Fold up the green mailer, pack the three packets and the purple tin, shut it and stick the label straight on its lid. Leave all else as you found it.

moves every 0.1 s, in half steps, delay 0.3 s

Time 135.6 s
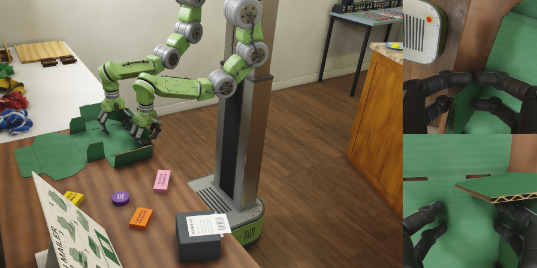C530 R411698597500600500586500550069t519457645i518542645m482543645r482457645e462637654 L447697571495600508429502430002t519513628i518495625m482487629r482511626e522642592

L488504511t500501501i500494503m500501499r500502503
Lt500502501i500494502m500501499r500503503
Lm500500499r500503502
Ri500497501 Lt500502502i500497501
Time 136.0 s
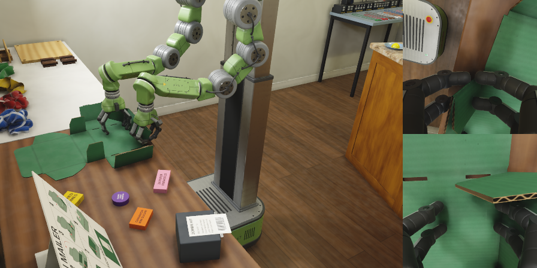C530 R412698597500600500586500550069t519457645i518542645m482543645r482457645e462637655 L448697571495600508429502430006t519513628i518491628m482486630r482511627e522642592

Rr500496501 Lt499501501i500499500r500500501
Lt499499501i500503499m500504498r500497499
Lt500498500i500505498m500506497r500495498
Ri500498501 Lt500497500i500505498m500506497r500494497
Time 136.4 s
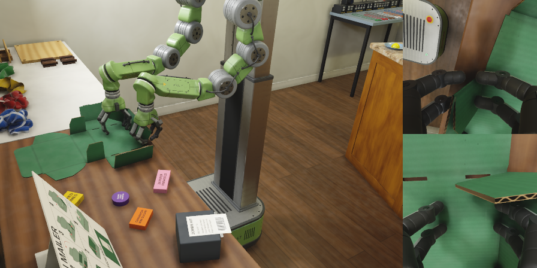C530 R412698597500600500586500550069t519457645i518542645m482543645r482457645e462637655 L448697571495600508429502430012t519514628i518486629m482485630r482514629e522642592

Lt500496500i500504498m500507497
Ri500498502m500496502 Li500502500m500506498
Lt500498501i500500501m500505498r500496499
Li500498502r500498500
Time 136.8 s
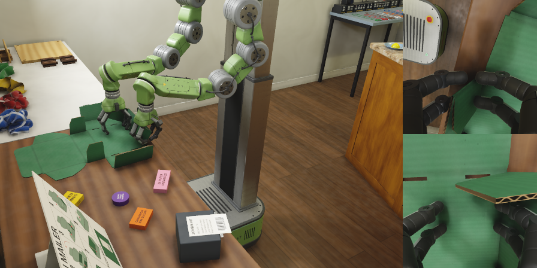C530 R412698597500600500586500550069t519457645i518542645m482543645r482457645e462637655 L448697571495600508429502430007t519514628i518491627m482486629r482513629e522642592

Ri500499501 Lt500500501i500497501m500503499r500499500
Li500497501m500502499r500500501
Lt499501501i500497501m500501499r500501500
Rm500497501 Li500497501m500501500r500501501
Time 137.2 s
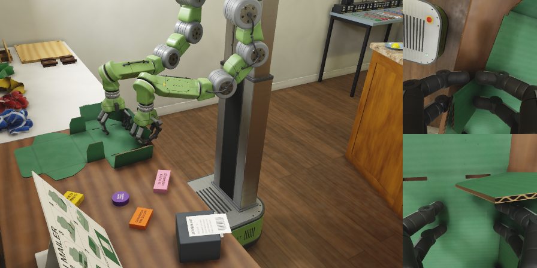C530 R412698597500600500586500550069t519457645i518542645m482543645r482457645e462637654 L447697571495600508429502430006t519513628i518491628m482486630r482512629e522642592

Lt500501502r500501501
hold
Ri500500502 Lt500499501i500501500m500502499r500499500
Rm500497502
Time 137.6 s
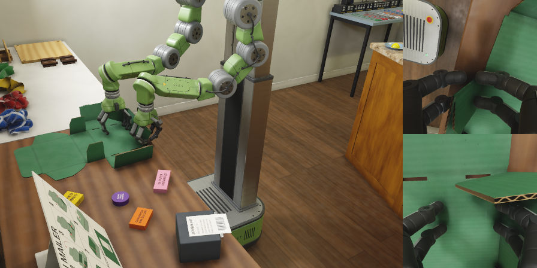C530 R412698597500600500586500550069t519457645i518542645m482543645r482457645e462637654 L448697571495600508429502430011t518514628i518487629m482485630r482513629e522642592

L486504508m500503499
L479502505503496500500t500500501i500499500m500501499r500499500
L474498499503492500500t500503502i500497501m500499500r500502501
L476492495t500509502i500491501m500493500r500509501
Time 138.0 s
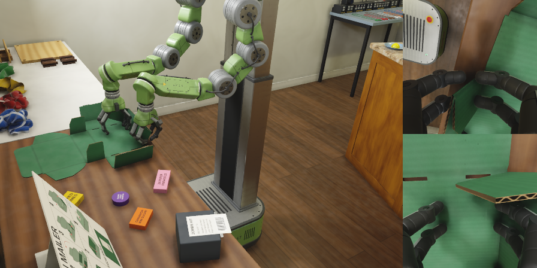C530 R412698597500600500586500550069t519457645i518542645m482543645r482457645e462637654 L448697571495600508429502430010t519514628i518488629m482485630r482513630e522642592

Ri500501501 L481488491t500506503i500496501m500499500r500505501
L491484484t499508501i500493500m500496498r500509500
L498472477t500501500i500498500m500502497r500504500
Rm500497500 L501442470t500506500i500493500m500498496r500508499
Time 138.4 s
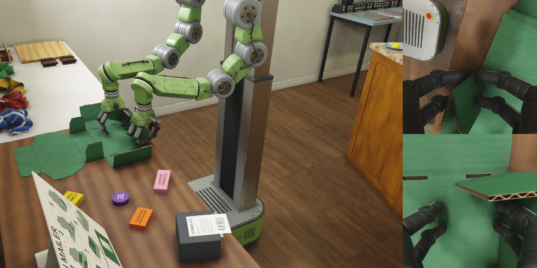C530 R411698597501600500587499550070t519457645i518543646m482543646r482457645e462637654 L445696570494599509431503427021t519519630i518482630m482477633r482519631e520641591

Rr500494501 L498418467500496500500t500507500i500492500m500498495r500507499
Ri500499500m500497500 L495432466503484498500r500505500
Ri500501500m500499500r500494502 L495466469506470495500m500504496
Ri500501501m500500501 L498492470505464494500m500501500
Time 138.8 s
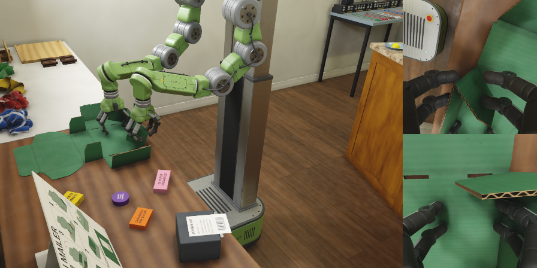C530 R411698597501600501587499550070t519457645i518543646m482541646r482458645e461636653 L445685565494599509432502427034t519526631i518475630m482467632r482527630e518638590

Ri500502501m500502501r500496502 L498498467505464494500m500501502
L496500464506462495500
Ri500503501m500503501r500497501 L496500464505462496500
Rm500504501 L497500465505464496500
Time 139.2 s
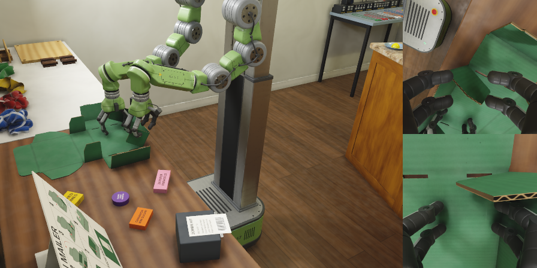C530 R411698597500600499587501550068t519457645i518541645m482539645r482456645e462637654 L445681560495599511449507414041t518529631i518472630m482470629r482529630e516634587

L498500467505464496500
Ri500503502m500504502 L498502467505464496500
Rm500505502 L497500465505464496500
L497500465505464496500
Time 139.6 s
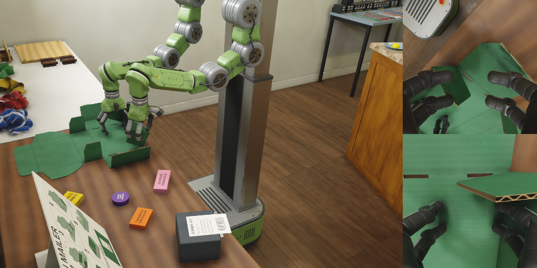C530 R411698597499600499587501550069t519457645i518542644m482540644r482457645e462637655 L445680552494599514478513403041t518529631i518472630m482471631r482529630e513631583

Rm500506502 L498500467505464496500
L498500467506464495500
Rm500507502 L497500465506464495500
Ri500503502 L497500465505462496500
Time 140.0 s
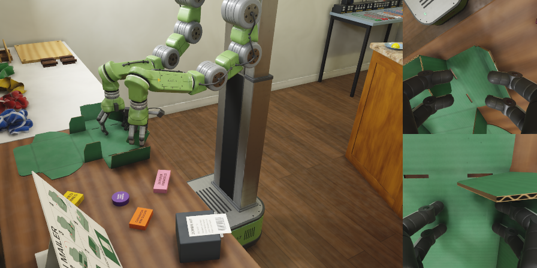C530 R411698597500600499587501550069t519457645i518542644m482541645r482457645e462637654 L445680544492598516506517402041t518529631i518472630m482471631r482529630e511629579

Ri500503503m500508502 L498502467505464496500
Ri500503503m500508502 L498504470505464496500
Rm500509502 L496508474505466496500
L493536487503474498500
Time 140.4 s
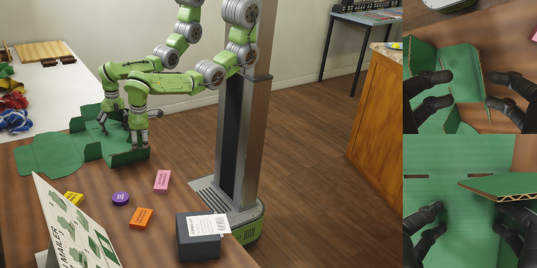C530 R411698597500600499587501550070t519457645i518543645m482541645r482457645e462637654 L444680537490598519533521408041t518529631i518472630m482471631r482529630e509626574

Ri500503502m500509502 L489560498502484499500t500497500i500503500m500503500r500497500
Rm500510502 L489560505t500491500i500508500m500508500r500492500
L491544509t500498499i500502499m500502499r500498499
Rm500511501 L494532509t500495497i500509496m500509496r500491496
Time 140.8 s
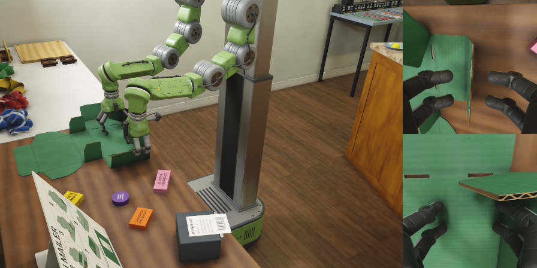C530 R411698597500600500587500550070t519457645i518543645m482541645r482457645e462637654 L443687534489597520551523417040t518528631i518472630m482472631r482528630e508628572

Ri500503502 L496522505t500499500i500504500m500504500r500496500
Rm500511501r500495501 L497512502
L498504501t500498501i500502502m500502502r500498502
Rm500512501 Lt500497501
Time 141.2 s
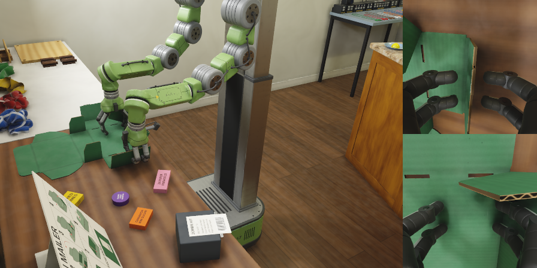C530 R411698597500600500587500550070t519457645i518543645m482541645r482458645e462637654 L442694536488597520551523417026t518522629i518480628m482480628r482520628e508631573

Rr500494501 Lt500496500i500504500m500505500r500496500
Lt500496500i500504500m500505500r500495500
Rm500513501 Lt500496500i500504500m500505500r500495500
Lt500496500i500504500m500505500r500495500
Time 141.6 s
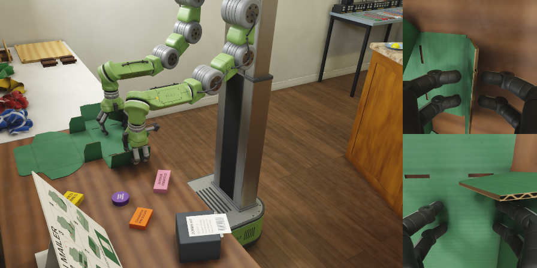C530 R411698597500600500587500550070t519457645i518543645m482541645r482458645e462637654 L442695536488597519551523417021t518519631i518482630m482482630r482518630e508631573

Lt500497500i500504500m500505500r500495500
Rm500514500 Lt500497500i500504500m500505500r500495500
Rr500493500 Lt500496500i500504500m500505500r500495500
Rm500514500 Lt500496500i500504500m500505500r500495500
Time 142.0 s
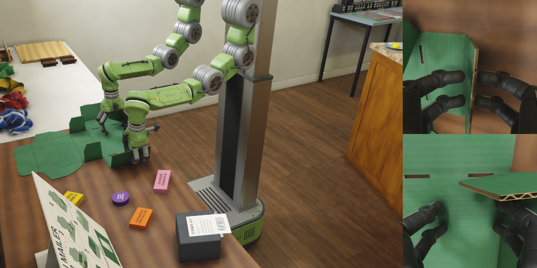C530 R411698597500600500587500550070t519457645i518543645m482541645r482458645e462637654 L442695536488597519551523417012t518515631i518487630m482488630r482513630e508631573

Lt500496500i500504500m500505500r500495500
Ri500503501 Lt500496500i500504501m500499500r500501500
Rm500509501 Lt500499499i500502499m500504498r500496498
Rr500493501 Lt500493495i500510493m500513491r500487492
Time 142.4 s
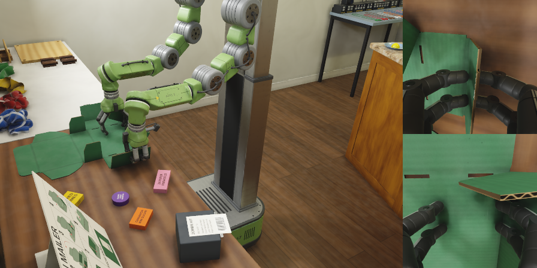C530 R411698597500600500587500550070t519457645i518543645m482545645r482457645e462637654 L442695536488597519551523417002t518510631i518492630m482492631r482508631e508631573

Lt500488490i500518486m500521484r500479485
Ri500503502m500508501 Lt500486489i500520484m500524481r500477482
Rm500507501 L500500497499500498500t500487490r500478483
L499492498494500495500i500521484
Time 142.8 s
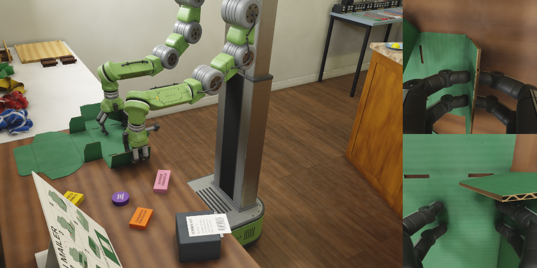C530 R411698597500600500587500550070t519457645i518543645m482546645r482457645e462637654 L442695536488597520551523417000t518508630i518493630m482492631r482507630e508631573

L497482502486498491500t500488491
Rm500506501 L495472506482498488500
Rr500493502 L493470507481498487500
Rm500505501 L491468511478498486500
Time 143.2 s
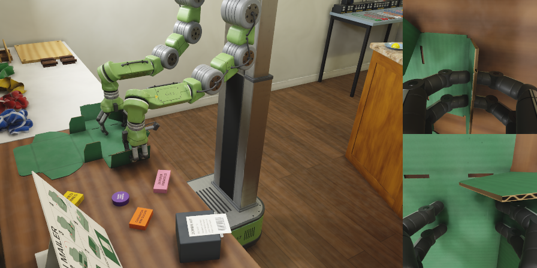C530 R411698597500600500587500550070t519457645i518543645m482545645r482457645e462637654 L441693536491598515552517416000t518508630i518493630m482492631r482507630e508631575

L486466515477500485500
Rm500504501 L484462522474500482500
Rr500492501 L480460527472498481500
L475462533473498483500
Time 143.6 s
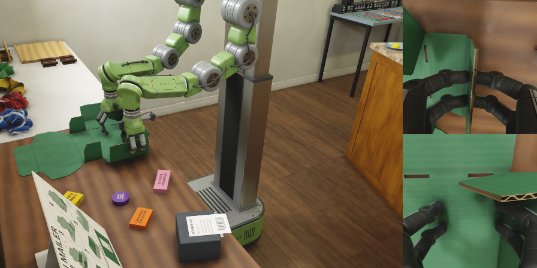C530 R411698597500600500587500550070t519457645i518543645m482545645r482457645e462637654 L440687539500600499552499415000t518508630i518493630m482492631r482507630e506629579

Rm500503502 L473468534477498485500
L481478521486498491500
Rm500503502 L490490507
hold
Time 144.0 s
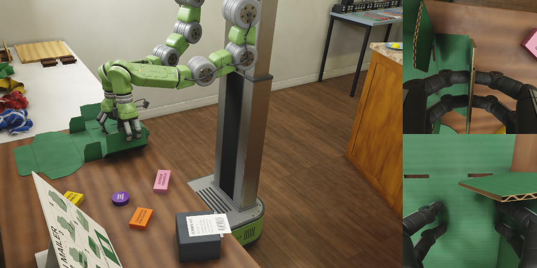C530 R411698597500600500587500550069t519457645i518542645m482545645r482457645e462637654 L436680546512597480551477417000t518508630i518494630m482492631r482507630e500625584

Ri500505502m500503501
Rm500502501r500493501 L496498495t500491493i500516488m500519487r500482488
L501500487503498500500t500497498i500506497m500507497r500493497
L506502478505498504500t500501500i500499500m500500501r500500501
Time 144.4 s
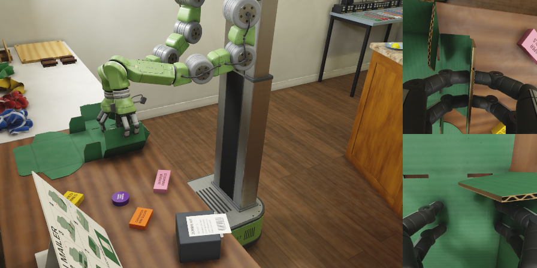C530 R411698597500600500587500550069t519457645i518542645m482544645r482456645e462637654 L436679547514597478551474418000t518508630i518494630m482492631r482507630e499625585

Ri500506502r500494501 L508504474510500507500t500501500m500499500r500501500
Rm500501501 L510502476516500508500t500502499i500498499m500498499r500502499
L511498477517500510500t500502500i500498500m500498499r500502499
L510494480517500510500t500506500i500494500m500494499r500507499
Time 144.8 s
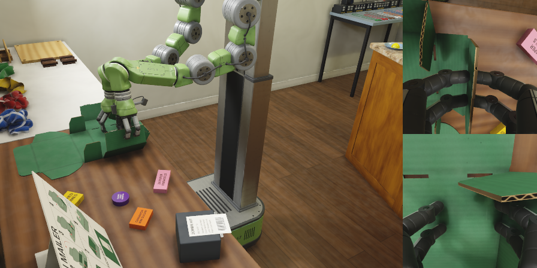C530 R411698597500600500587500550069t519457645i518542645m482544645r482456645e462637654 L437679544511598482551479417001t518509631i518492631m482491632r482508632e501626583

L508476484516498508500t500511501i500489500m500490500r500512500
Rm500500501r500494501 L499458486512500506500t500497500i500502500m500503500r500498500
Ri500507501 L472458485504504509500i500505500m500505500r500495500
L441468483496506515500i500505500r500495500
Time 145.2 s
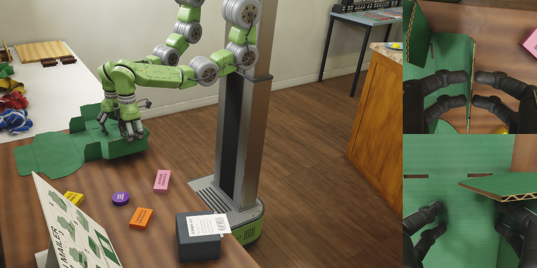C530 R411698597500600500587500550069t519457645i518542645m482544645r482456645e462637654 L439677540503600494553493415014t518516631i518486630m482485631r482514630e504624580

L419486484491506521500t500495500i500505500m500506500r500495500
Rm500499501r500495501 L411502483487502527500i500505500m500505500r500495500
Rm500499502 L409512484485500528500t500497500i500505500m500505500r500495500
Ri500507502 L406512486485500531500t500501499i500501499m500501499r500499499
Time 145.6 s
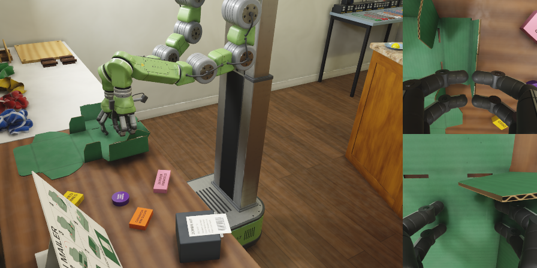C530 R411698597500600500587500550069t519457645i518542645m482544645r482457645e462637654 L429670537492599494550498413002t518509630i518491631m482491631r482510631e499622577

Rm500498502 L407516488485500528500t500494496i500510494m500510494r500490494
Ri500508502 L410522488486502525500t500497498i500505497m500505497r500495497
L413530492488502521500t500496498i500505497m500506497r500494497
Rm500497501 L418534495490500517500t500499500i500502499m500503499r500497499
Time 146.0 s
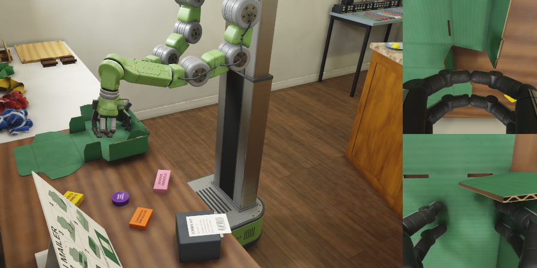C530 R411698597500600500587500550069t519457645i518542645m482544645r482457645e462637654 L408672533473595484550500414000t518507630i518495630m482494630r482506630e493624576

L429532497492500513500r500498499
L444526498494500512500t500499499m500503498
L470516499i500502499
Rm500496501 L490508500m500502498
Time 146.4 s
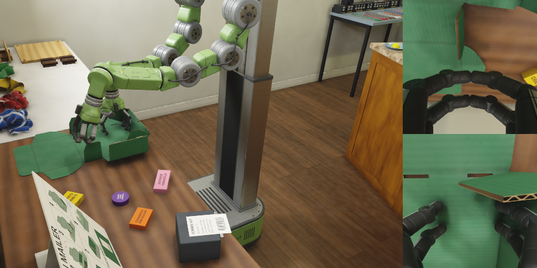C530 R411698597500600500587500550069t519457645i518542645m482545645r482457645e462637654 L391678532463590478550500413000t518507630i518494630m482494631r482506631e485624575

Ri500509501r500495501
hold
Rm500495501
Lt500499499
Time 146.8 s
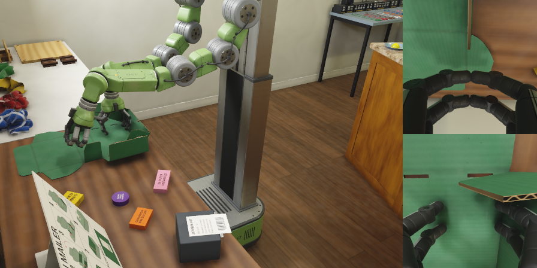C530 R411698597500600500587500550069t519457645i518542645m482544645r482457645e462637654 L387680531460589477550500413000t518507630i518494630m482494630r482507630e483624575

Ri500509502 L499504498
L495506496
Ri500510502m500494501r500496501
hold
hold
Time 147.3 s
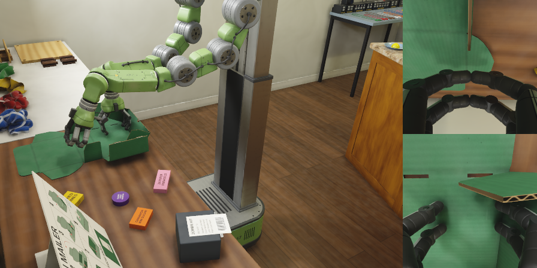C530 R411698597500600500587500550069t519457645i518542645m482544645r482457645e462637654 L387680531459588477550500413000t518507630i518494630m482494630r482507630e483624575

Rm500493501 Lr500498498
L500504500
L500524500
Ri500511502m500492502 L503544500r500498499
Rr500496502 L503552500
L504548502
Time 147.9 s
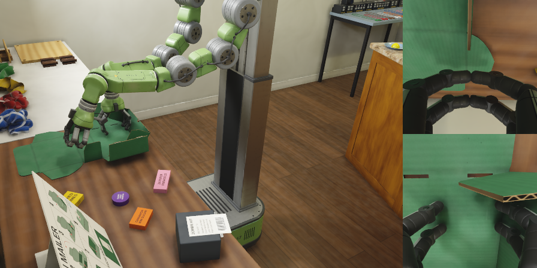C530 R411698597500600500587500550069t519457645i518542645m482544645r482457645e462637654 L386681531459588477550500413000t518507630i518494630m482494630r482507630e483624575

Rm500492501 L512532506
Rm500491501r500496501 L519512513
Ri500511501 L518492512
L516484508
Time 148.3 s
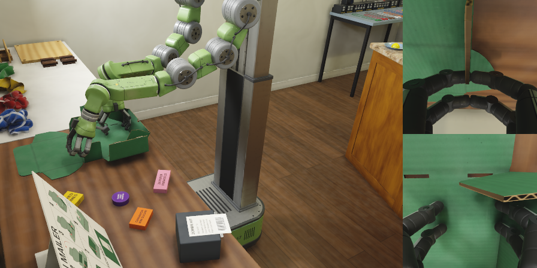C530 R411698597500600500587500550070t519457645i518543646m482545646r482457646e462637654 L388692532460589477550500413000t518507630i518494630m482494630r482507630e484627576

Rm500490500 L519482509t500493496i500510493m500510493r500490494
L521480512t500488492i500518486m500518487r500482487
L525478514t500485490i500521483m500522484r500479484
Ri500511501m500489500 L532478517
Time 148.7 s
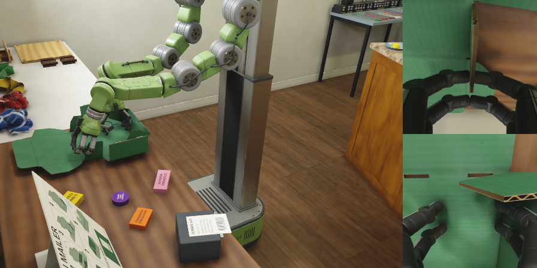C530 R411698597500600500587500550070t519457645i518543646m482545646r482457645e462637654 L392688534459588477550500413000t518507630i518495630m482494629r482506629e489629578

L537482520i500522483r500478484
Rm500488500 L542486524t500486489m500523483r500477483
Ri500512501r500496501 L545494524i500523482
L546500526t500485489
